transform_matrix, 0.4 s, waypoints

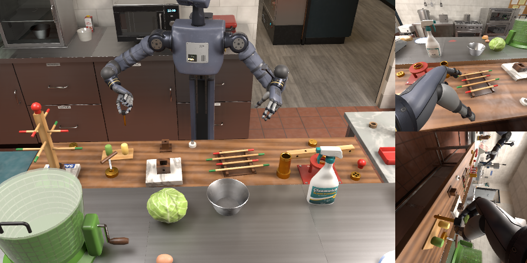R 510 -330 150, 77 0 -64, 0 100 0, 7, tips 15 31 124, 15 62 125, 7 45 63, -10 43 56, -22 42 50. L 520 346 193, 24 -57 -79, -95 -31 -6, 96, tips 15 12 123, 24 -105 124, 6 -106 125, -10 -40 67, -22 -39 60. Base. Camera 2035 232 1127, -81 -10 -57, -11 99 -2
right matrix: -0.644 0.001 0.765 0.510 -0.001 1.000 -0.002 -0.330 -0.765 -0.002 -0.644 0.150; gripper: 0.007; thumb: 0.015 0.031 0.124; index: 0.015 0.062 0.125; middle: 0.007 0.045 0.063; ring: -0.010 0.043 0.056; little: -0.022 0.042 0.050
left matrix: 0.206 -0.949 0.238 0.520 -0.762 -0.308 -0.569 0.346 0.614 -0.065 -0.787 0.193; gripper: 0.096; thumb: 0.015 0.012 0.123; index: 0.024 -0.105 0.124; middle: 0.006 -0.106 0.125; ring: -0.010 -0.040 0.067; little: -0.022 -0.039 0.060
base: 0.000 0.000 0.000

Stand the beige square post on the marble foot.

right matrix: -0.644 0.001 0.765 0.510 -0.001 1.000 -0.003 -0.329 -0.765 -0.003 -0.644 0.150; gripper: 0.000; thumb: 0.016 0.047 0.119; index: 0.018 0.046 0.120; middle: 0.006 0.045 0.063; ring: -0.010 0.044 0.055; little: -0.021 0.042 0.050
left matrix: 0.206 -0.949 0.239 0.519 -0.762 -0.309 -0.569 0.348 0.614 -0.065 -0.787 0.193
base: 0.000 0.000 -0.122
